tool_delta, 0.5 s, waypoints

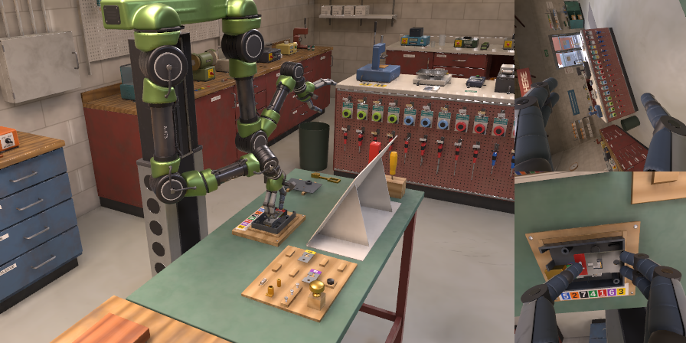R 50 799 1580, 1 100 -2, -51 -1 -86, 54, tips 0 -35 145, 12 36 147, -12 36 147. L 291 493 2072, 82 32 47, -38 92 4, 120, tips 0 69 145, 12 -68 147, -12 -68 147. Base. Camera 1760, -1 38 93, 100 3 0

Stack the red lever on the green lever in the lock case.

R459461519501498499485t500516496i500486498m500487498 L500500500i500500500m500500500 B500500500
